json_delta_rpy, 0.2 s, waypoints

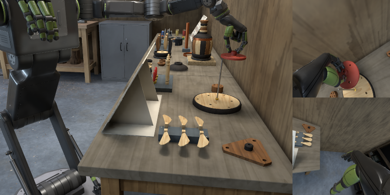R 448 -203 375, 0 0 -100, 100 0 0, 96, tips 15 -12 123, 21 106 124, 4 106 125, -13 107 122, -28 104 102. L 662 479 270, 1 -1 -100, -81 -58 0, 15, tips 15 -32 124, 24 -63 125, 6 -59 124, -10 -41 59, -22 -41 54. Base. Camera 1095 -523 464, -62 69 -36, 74 67 1

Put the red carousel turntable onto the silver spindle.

{"right": {"position": {"x": 0.0, "y": 0.2, "z": 0.2}, "rotation": {"roll": 0.1, "pitch": 0.0, "yaw": 0.0}}, "left": {"position": {"x": -26.1, "y": 45.5, "z": 4.3}, "rotation": {"roll": 0.0, "pitch": 0.1, "yaw": 0.0}, "grip": 0.01, "thumb": {"thumb_x": 1.1, "thumb_y": -5.5, "thumb_z": -1.0}, "index": {"index_x": -0.3, "index_y": 3.5, "index_z": -1.0}, "middle": {"middle_x": 0.0, "middle_y": 0.3, "middle_z": -0.1}, "ring": {"ring_x": 0.0, "ring_y": -1.0, "ring_z": -1.0}, "little": {"little_x": 0.4, "little_y": 0.0, "little_z": 0.4}}, "base": {"forward": 0.2, "left": 0.1, "turn_left": 0.0}}
